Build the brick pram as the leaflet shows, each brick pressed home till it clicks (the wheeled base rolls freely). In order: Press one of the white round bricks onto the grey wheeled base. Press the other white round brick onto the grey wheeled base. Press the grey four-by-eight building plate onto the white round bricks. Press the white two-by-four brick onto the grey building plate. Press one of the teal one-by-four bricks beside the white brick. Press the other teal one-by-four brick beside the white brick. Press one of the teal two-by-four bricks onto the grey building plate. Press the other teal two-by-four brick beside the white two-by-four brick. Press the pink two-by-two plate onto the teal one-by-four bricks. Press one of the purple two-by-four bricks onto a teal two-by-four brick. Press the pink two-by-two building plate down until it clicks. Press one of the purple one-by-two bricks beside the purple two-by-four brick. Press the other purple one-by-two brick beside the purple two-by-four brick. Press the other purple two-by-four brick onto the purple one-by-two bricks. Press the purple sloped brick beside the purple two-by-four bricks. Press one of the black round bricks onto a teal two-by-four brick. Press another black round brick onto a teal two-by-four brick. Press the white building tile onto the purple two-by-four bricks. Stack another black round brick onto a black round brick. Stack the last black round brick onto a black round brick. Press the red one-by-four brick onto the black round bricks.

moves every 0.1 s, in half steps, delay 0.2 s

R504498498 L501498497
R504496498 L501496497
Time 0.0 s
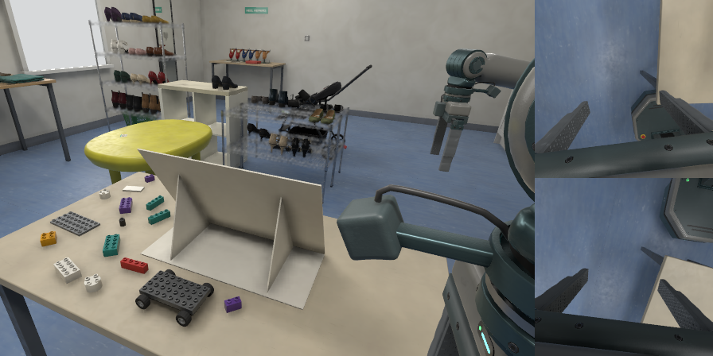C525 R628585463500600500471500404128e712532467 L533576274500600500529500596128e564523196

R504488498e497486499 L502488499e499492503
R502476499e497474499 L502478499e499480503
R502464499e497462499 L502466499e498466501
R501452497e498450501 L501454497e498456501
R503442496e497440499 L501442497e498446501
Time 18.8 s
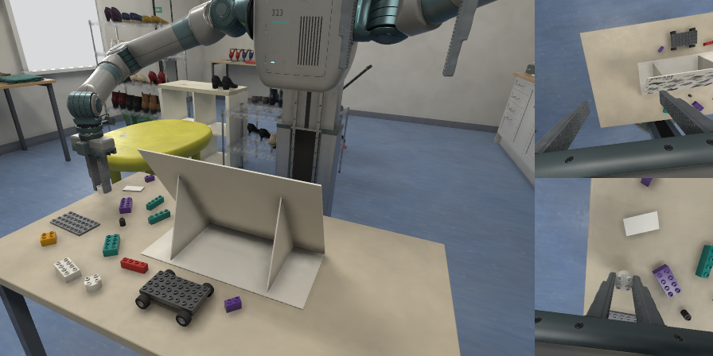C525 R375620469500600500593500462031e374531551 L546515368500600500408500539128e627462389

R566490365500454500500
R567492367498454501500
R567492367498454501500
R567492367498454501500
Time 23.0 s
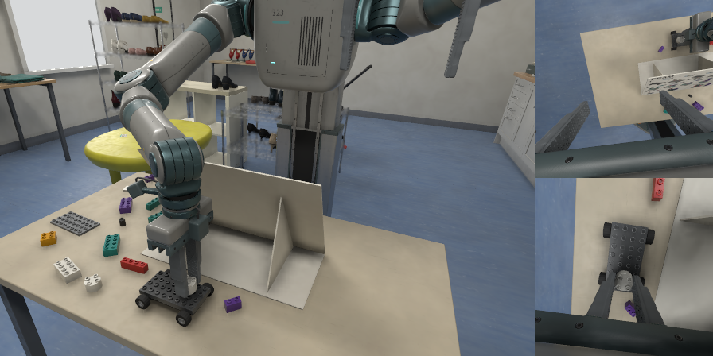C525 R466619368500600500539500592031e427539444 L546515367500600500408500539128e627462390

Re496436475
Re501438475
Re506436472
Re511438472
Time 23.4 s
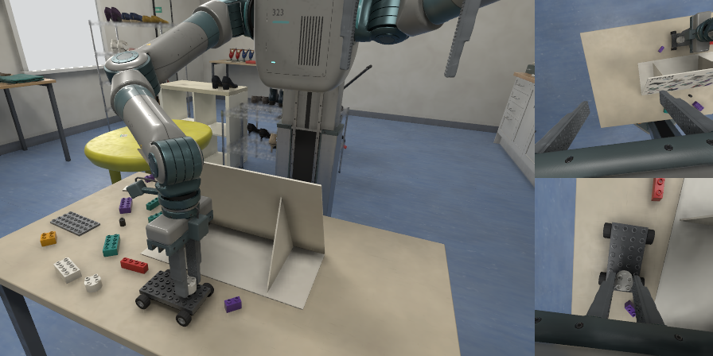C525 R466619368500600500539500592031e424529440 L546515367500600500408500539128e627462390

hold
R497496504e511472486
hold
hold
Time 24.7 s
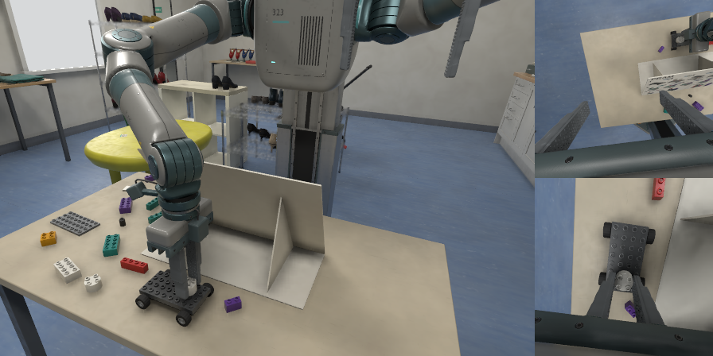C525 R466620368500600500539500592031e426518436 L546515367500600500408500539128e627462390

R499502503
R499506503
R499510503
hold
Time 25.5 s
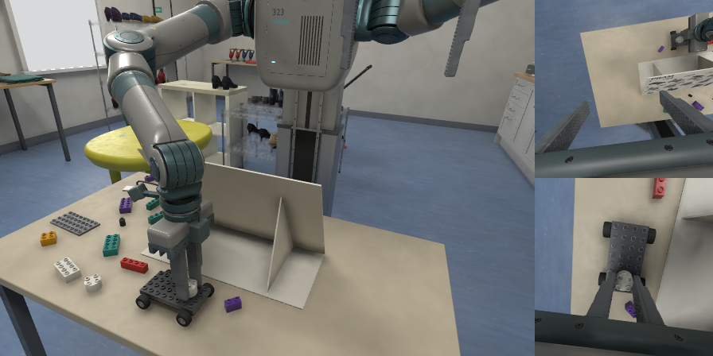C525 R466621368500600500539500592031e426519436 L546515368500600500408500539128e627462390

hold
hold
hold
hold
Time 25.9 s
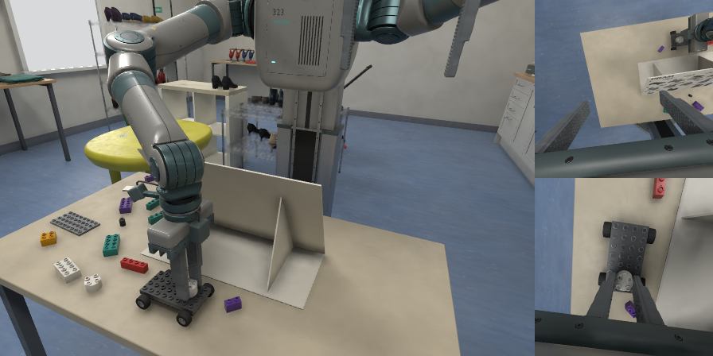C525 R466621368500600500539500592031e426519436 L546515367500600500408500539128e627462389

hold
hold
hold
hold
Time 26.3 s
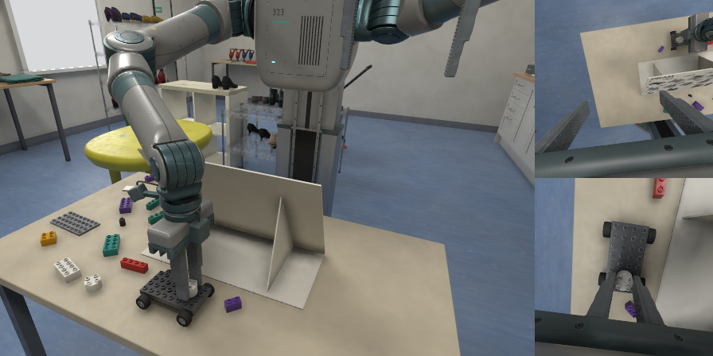C525 R466621368500600500539500592031e426519436 L546515367500600500408500539128e627462389

hold
hold
hold
hold
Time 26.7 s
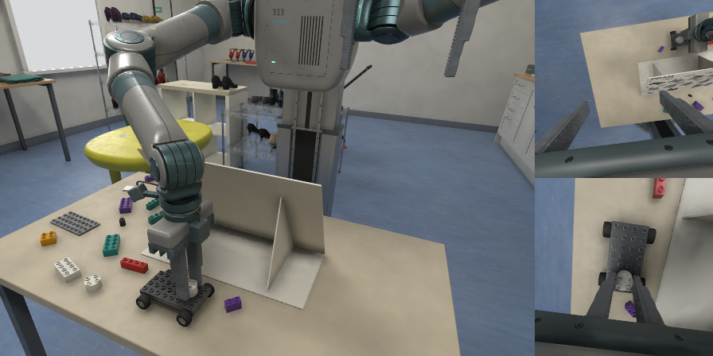C525 R466621368500600500539500592031e426519436 L546515367500600500408500539128e627462389

hold
hold
R497512504
R497516504
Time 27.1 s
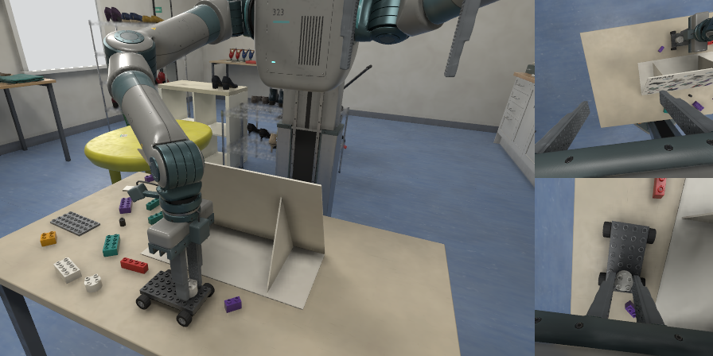C525 R466621368500600500539500592031e426519436 L546515367500600500408500539128e627462389

hold
hold
hold
hold
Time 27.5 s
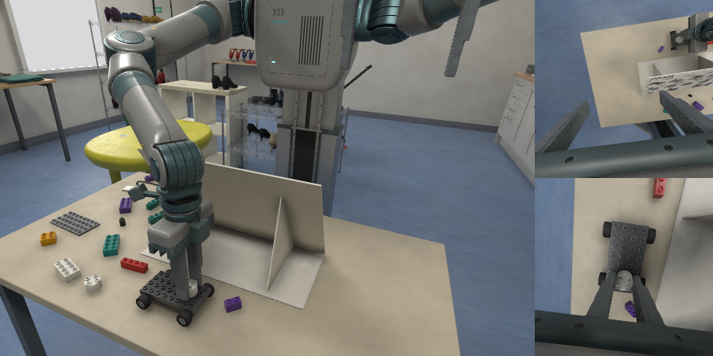C525 R466621368500600500539500592031e427519435 L546515368500600500408500539128e627462389

hold
R496518504
R496520504
hold
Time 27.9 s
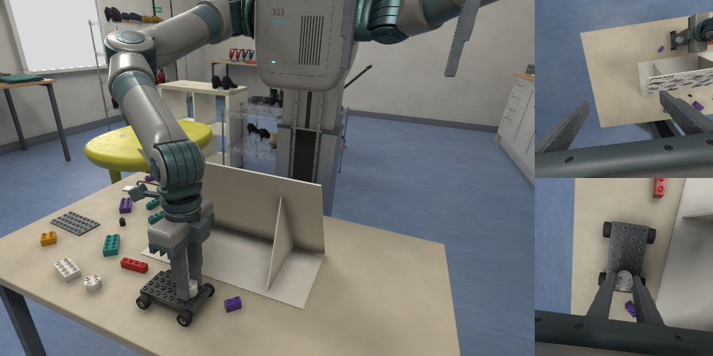C525 R466621368500600500539500592031e427519435 L546515368500600500408500539128e627462389

R497522504
hold
hold
hold
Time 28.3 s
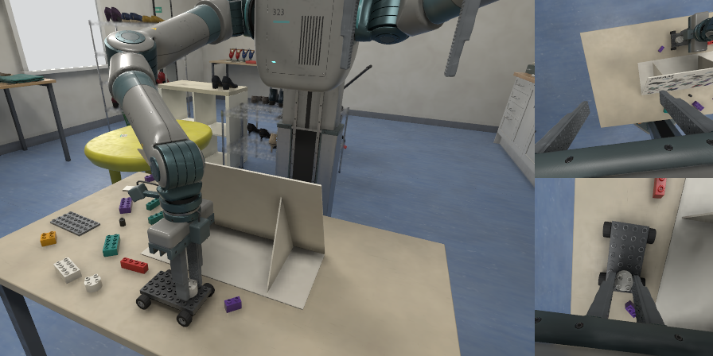C525 R466621368500600500539500592031e427519435 L546515368500600500408500539128e627462389

hold
hold
R494524505
R494526505
hold
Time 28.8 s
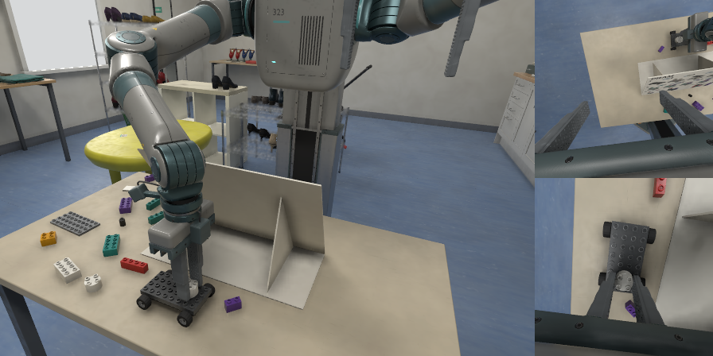C525 R466621368500600500539500592031e427519435 L546515368500600500408500539128e627462389

hold
hold
R496530504
R496532504
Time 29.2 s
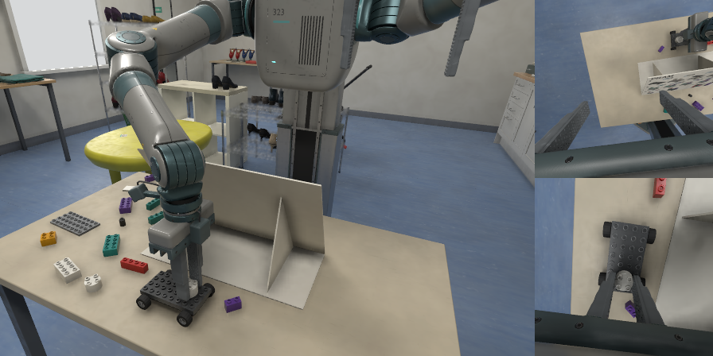C525 R466621368500600500539500592031e427519435 L546515368500600500408500539128e627462389

hold
hold
hold
hold
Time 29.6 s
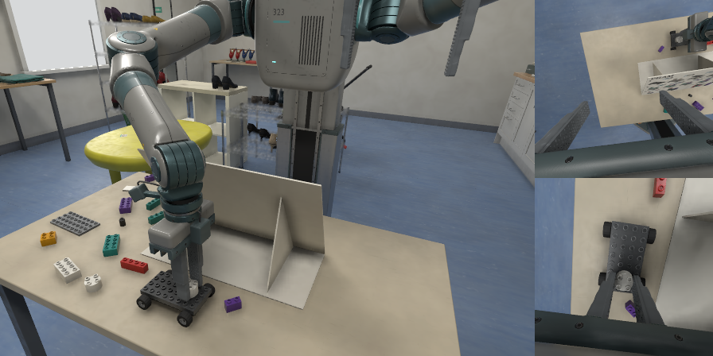C525 R466621368500600500539500592031e427519435 L546515368500600500408500539128e626462389

hold
R494534505
R494536505
hold
hold
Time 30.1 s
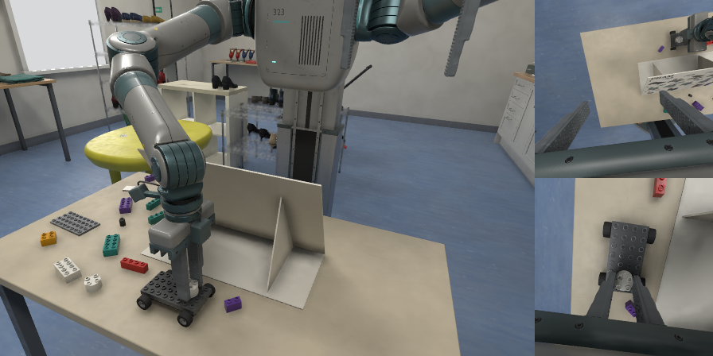C525 R467621368500600500539500592031e427519435 L546515368500600500408500539128e626462389

hold
R496526504
R496514504
R497504504
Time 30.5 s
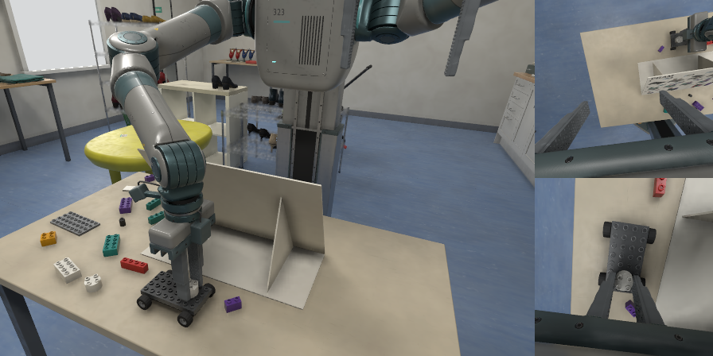C525 R467621368500600500539500592031e428519435 L546515368500600500408500539128e626462389

R499494503
R501490502
R501488502
R502488504
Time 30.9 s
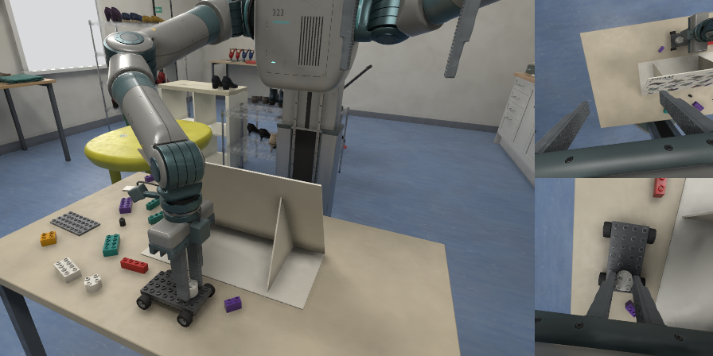C525 R466621368500600500539500592031e427519436 L546515367500600500408500539128e626462389

hold
hold
hold
hold
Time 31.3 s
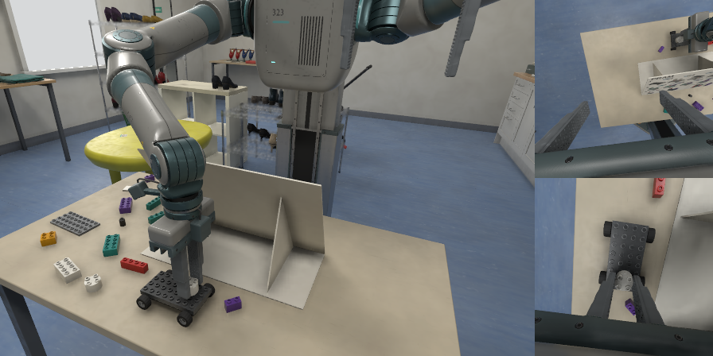C525 R467619368500600500539500592031e426518435 L546515367500600500408500539128e627462390

hold
hold
R502500504
hold
hold
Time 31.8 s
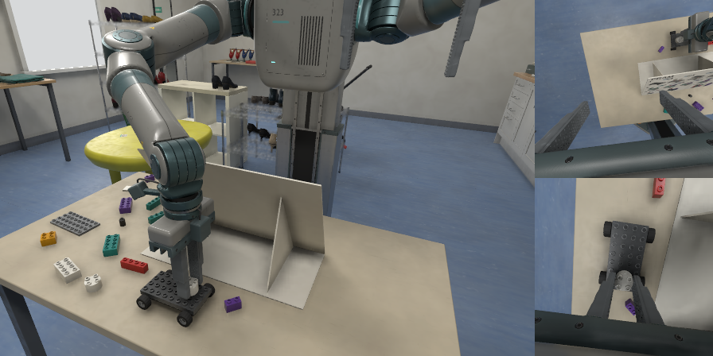C525 R467619368500600500539500592031e426518435 L546515367500600500408500539128e627462390

R496500502
R496498500
R496500500
R496502500
R498504501
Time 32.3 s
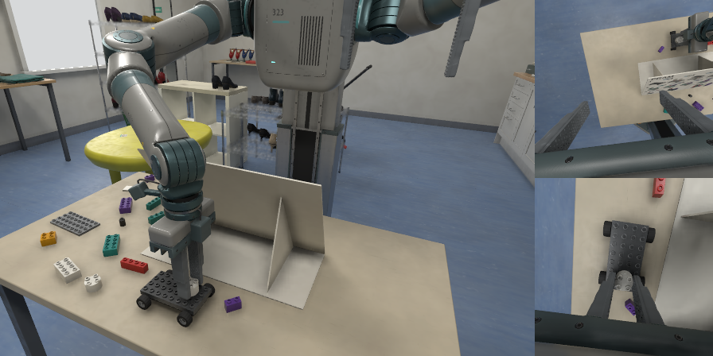C525 R467620368500600500539500592031e426518435 L546515367500600500408500539128e627462390

R499504503
R499502503498498501500
R499502503
R499502503
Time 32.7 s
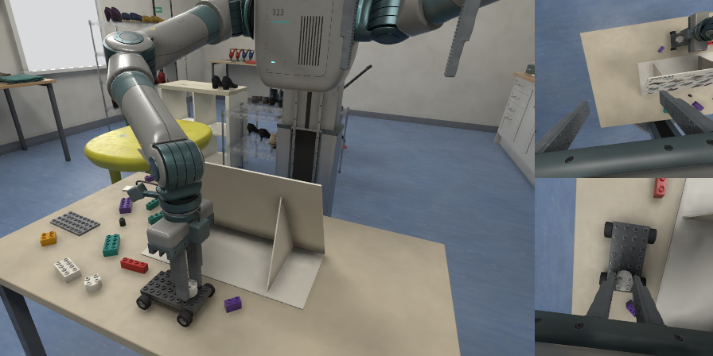C525 R466620367500600500539500592031e427519435 L546515367500600500408500539128e627462390

R499502503500500500500
R499506503
R499510503
hold
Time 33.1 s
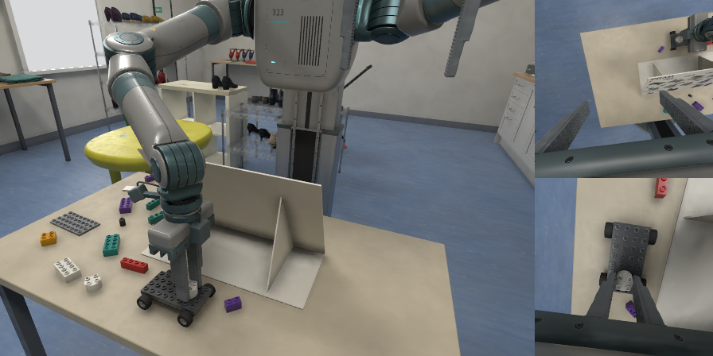C525 R466621367500600500538501592031e427519435 L546515367500600500408500539128e627462390

hold
hold
R497514504
R497518504
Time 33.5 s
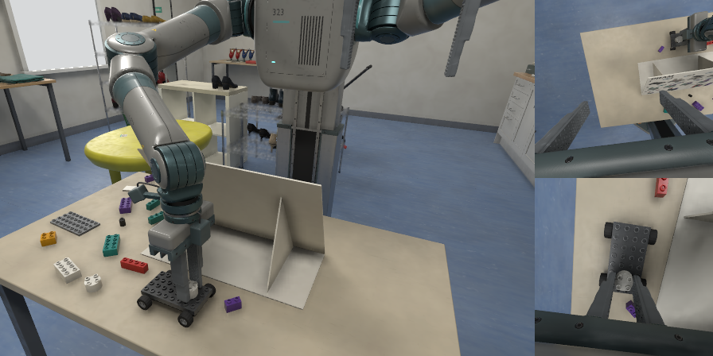C525 R466621367500600500539500592031e427520435 L546515368500600500408500539128e627462390

hold
hold
hold
hold
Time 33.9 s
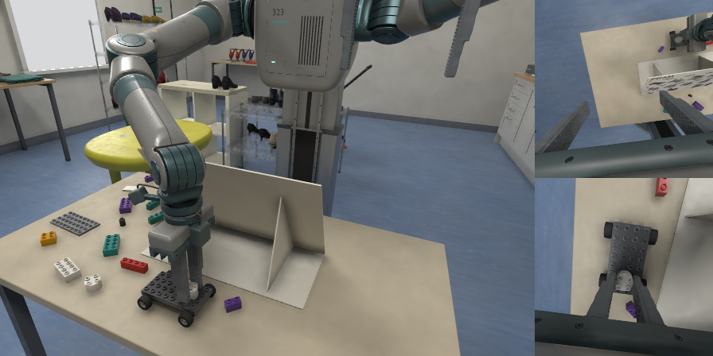C525 R467622367500600500539500592031e428520435 L546515367500600500408500539128e627462390

R499506503
R499500503
hold
R499500503500500500512
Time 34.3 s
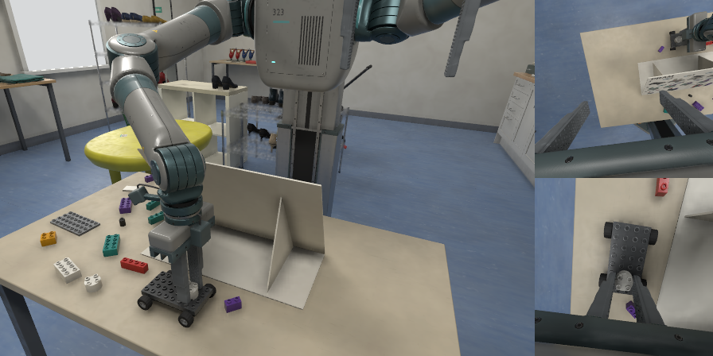C525 R467622367500600500539500592031e428520435 L546515367500600500408500539128e627462389

hold
hold
hold
R500494504
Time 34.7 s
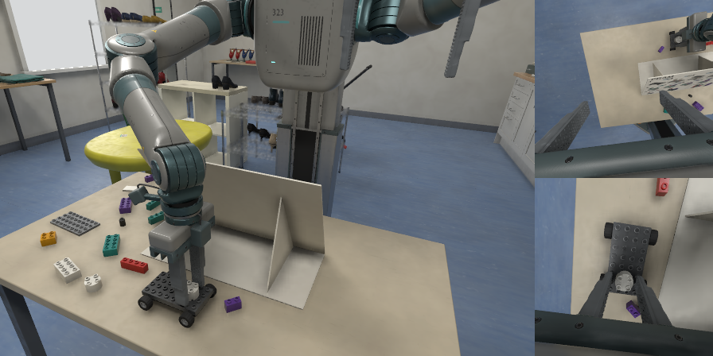C525 R467622367500600500539500592043e428520435 L546515367500600500408500539128e627462390

R500478504e498482496
R496454504
R475432508500506500500
R446422514500514500508
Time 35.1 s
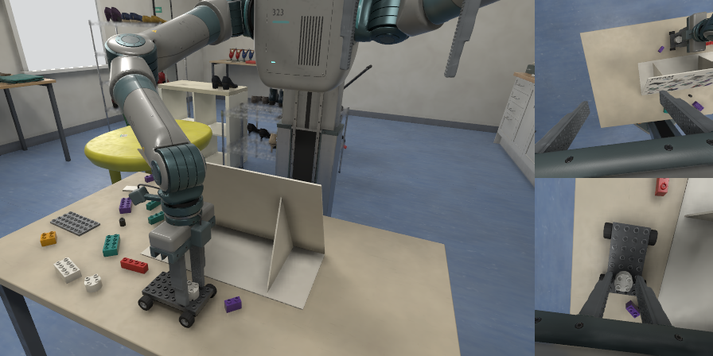C525 R467621367500600500539500592043e427520435 L546515367500600500408500539128e627462390

R411444523500524500500
R385472529500532500500e424480541
R369500533500538500500e425496547
R362514534500540500500e431504549
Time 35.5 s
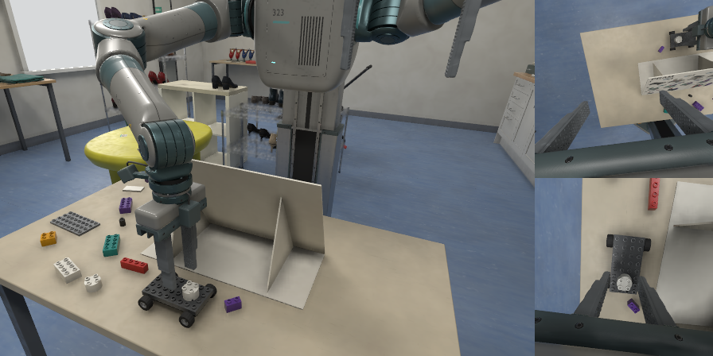C525 R460611368500600500544501590051e420512437 L546515367500600500408500539128e627462390

R362520534500540500500e433510554
R363520536500540500500e440512550
R363520536500540500500e445512550
R367522534500538500500e454514546
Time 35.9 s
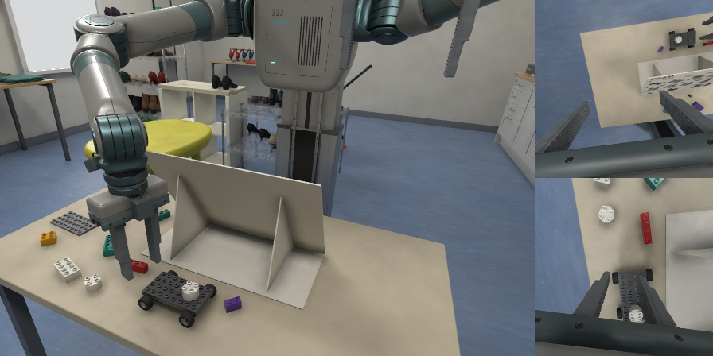C525 R442612372500600500559501580051e407511446 L546515367500600500408500539128e627462390

R387538528500532500500
R415552523500524500500
R449546515
hold
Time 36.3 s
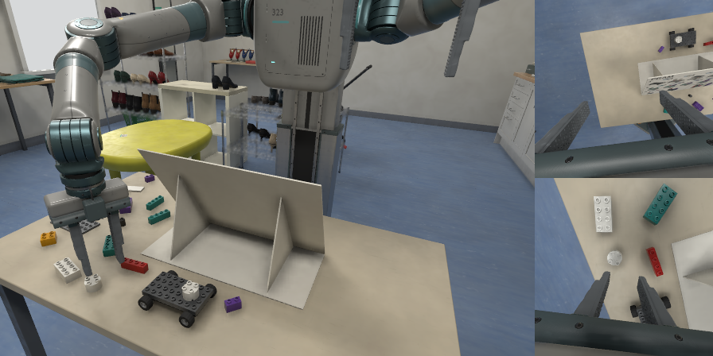C525 R419616378500600500577500564051e398513454 L546515367500600500408500539128e627462390

hold
hold
hold
hold
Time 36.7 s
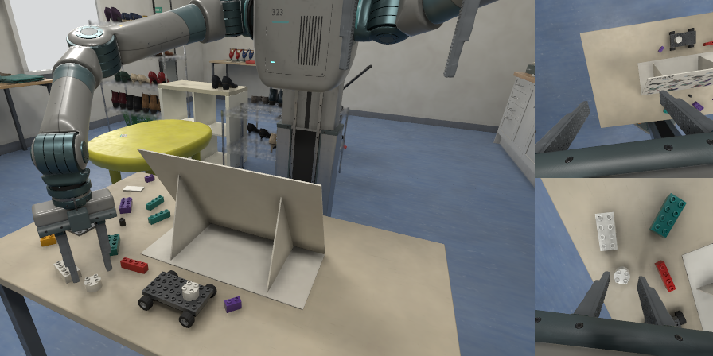C525 R412622379500600500580500560051e398517455 L546515367500600500408500539128e627462390

R497522499
R495544498
R496548500
R497534499
hold
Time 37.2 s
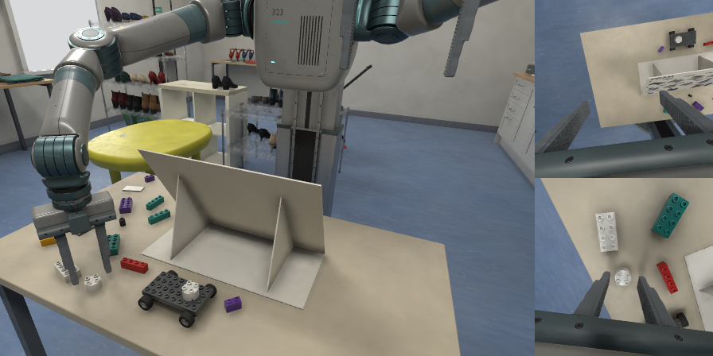C525 R412624379500600500580500560051e399519455 L546515367500600500408500539128e627462390

hold
R500500504500502500500
R500498504500502500464
hold
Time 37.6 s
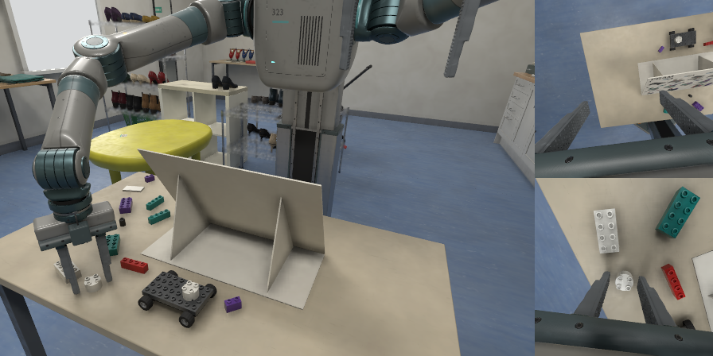C525 R411629379500600500580500560051e401522454 L546515367500600500408500539128e627462390

R501498502500500500500
hold
hold
hold
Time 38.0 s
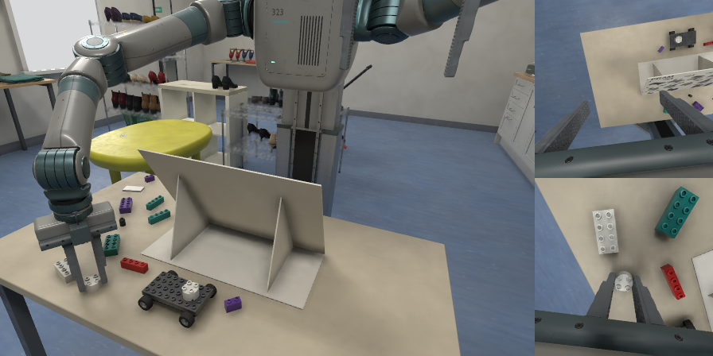C525 R411629379500600500581500559031e401522454 L546515367500600500408500539128e627462390

R518462500500492500500
R539428498500484500500e491454491
R572412492500472500500e499444480
R600422490500462500500e514452470
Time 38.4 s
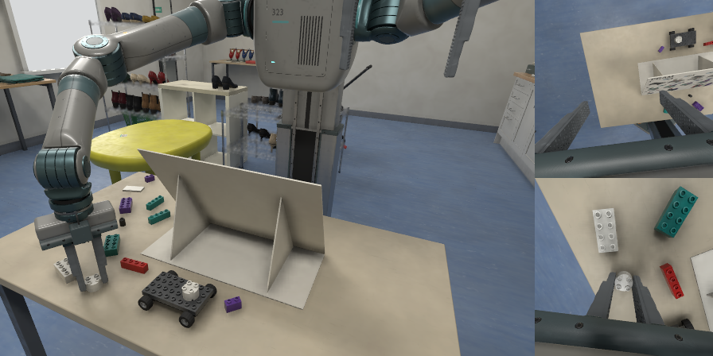C525 R412629379500600500580500560031e401522454 L546515367500600500408500539128e627462390

R622438488502454499500e531468464
R630448486500450500500e544474453
R631452485500448500500
R628458487500450500500
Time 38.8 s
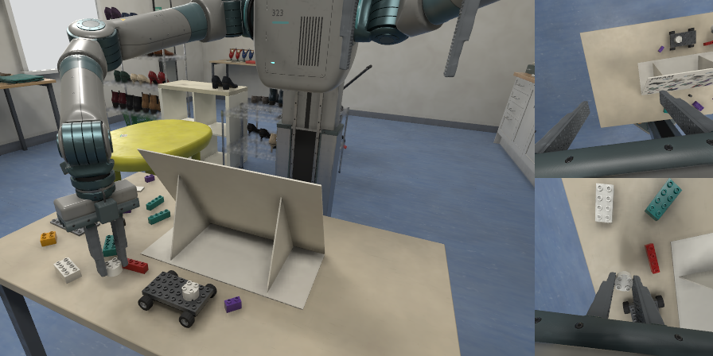C525 R428615377500600500566500575031e401513451 L546515367500600500408500539128e627462390

R608480488500458500500
R583508491500468500500
R550524497
R522524500499490498500
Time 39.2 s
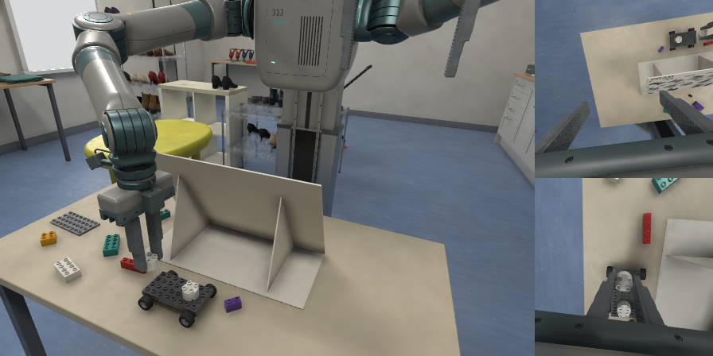C525 R447610374499600500544500590031e408510444 L546515367500600500408500539128e627462390

R507514501
R499506503
hold
hold
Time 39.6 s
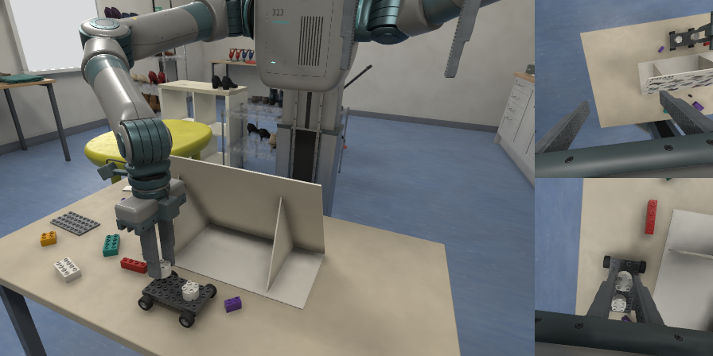C525 R452613374500600500538500592031e412513442 L546515367500600500408500539128e627462390

hold
R499512503
R500526500502502499500
R501532502
R501530502
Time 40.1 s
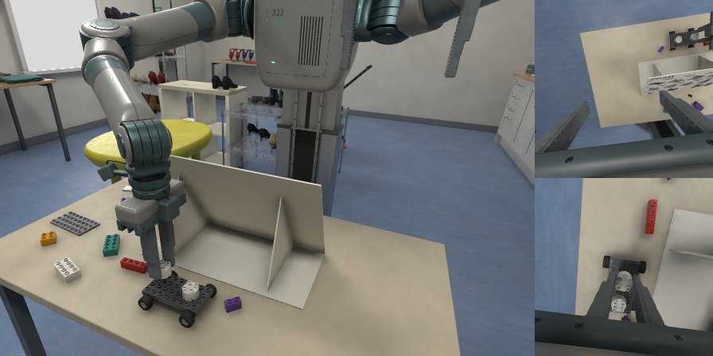C525 R452614374500600500538500592031e412513442 L546515367500600500408500539128e627462390

R501520502
R499512503
R499508503
R499506503e510502493
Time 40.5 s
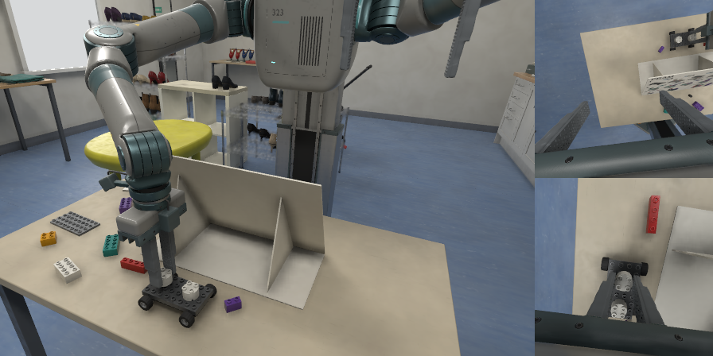C525 R452619373500600501539499592031e414517442 L546515367500600500408500539128e627462390

R499508503
R499508503
R499512503
R499516503
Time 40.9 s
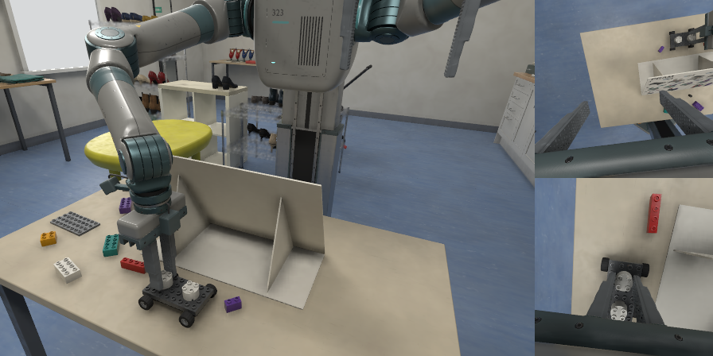C525 R452620373500600501539499592031e415517442 L546515367500600500408500539128e627462390

hold
R497514504
hold
hold
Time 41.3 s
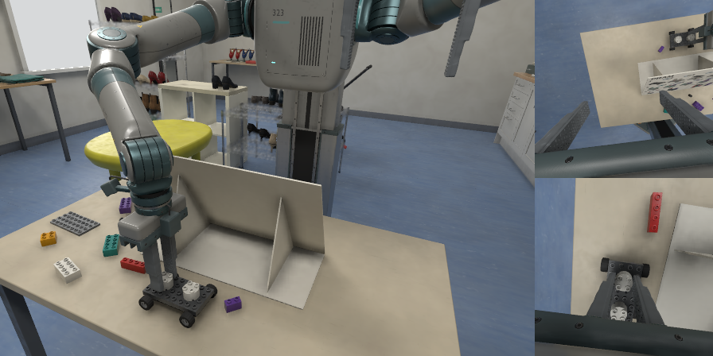C525 R452621373500600500539499592031e415518441 L546515367500600500408500539128e627462390

R497506504
R499500503
R499498503
R499498503500500500512
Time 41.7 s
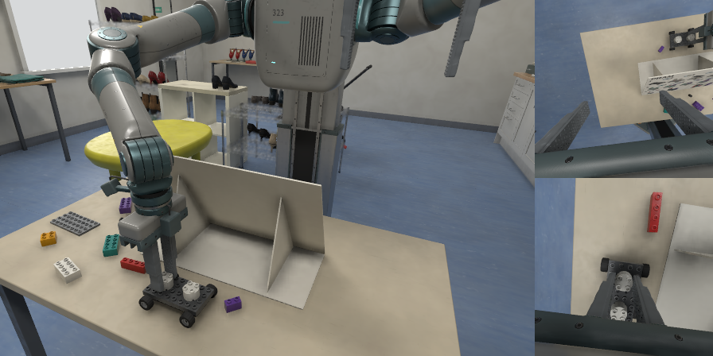C525 R452621373500600500539499592031e415518441 L546515367500600500408500539128e627462390

R499498503
hold
hold
R500494504
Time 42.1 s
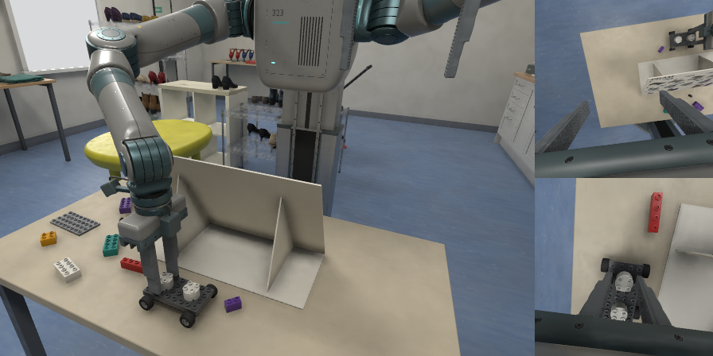C525 R452621373500600501539499592043e415518441 L546515367500600500408500539128e627462390

R499480503
R496460504
R475436513
R446422527500502500540
